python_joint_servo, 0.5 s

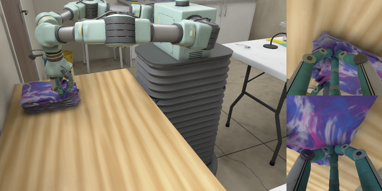R joints 100 16 -105 66 -97 90 -65, 612 -71 78, 2 15 -99, -8 -98 -15, 5, tips 0 -10 146, 9 4 146, -10 5 148. L joints 101 15 -108 67 -95 92 71, 595 68 75, -3 -11 -99, 64 76 -11, 7, tips 0 10 147, 11 -6 149, -10 -4 147. Torso joints 264. Base. Camera 582 949 509, -31 -82 -49, -93 36 0
right.servo_j([1.747, 0.285, -1.839, 1.157, -1.700, 1.566, -1.132])
right.gripper.move(0.005)
right.move_thumb(0.000, -0.010, 0.146)
right.move_index(0.009, 0.004, 0.146)
right.move_middle(-0.010, 0.005, 0.148)
left.servo_j([1.770, 0.262, -1.888, 1.173, -1.665, 1.601, 1.235])
left.gripper.move(0.007)
left.move_thumb(0.000, 0.010, 0.147)
left.move_index(0.011, -0.006, 0.149)
left.move_middle(-0.010, -0.004, 0.147)
torso.move(0.264)
base.move(0.000, 0.000, 0.000)

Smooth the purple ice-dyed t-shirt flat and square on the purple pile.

right.gripper.move(0.003)
right.move_index(0.009, 0.005, 0.146)
right.move_middle(-0.007, 0.004, 0.147)
left.servo_j([1.738, 0.132, -1.959, 0.875, -1.600, 1.812, 0.967])
left.gripper.move(0.003)
left.move_index(0.007, -0.004, 0.147)
left.move_middle(-0.009, -0.005, 0.147)
